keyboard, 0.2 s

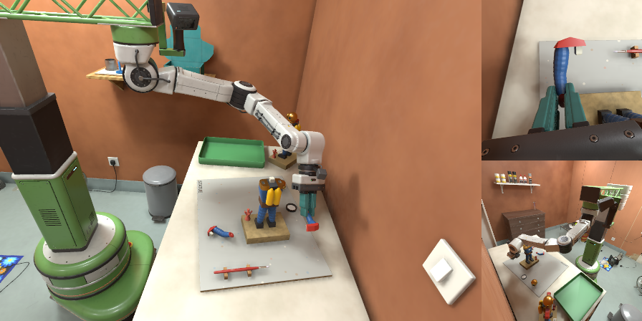R 251 565 607, 2 86 -51, -95 -14 -28, 14. Base. Camera 699, 3 53 85, 100 -6 0

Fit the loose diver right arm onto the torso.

> a9 r18 w15 k7 l1 x14
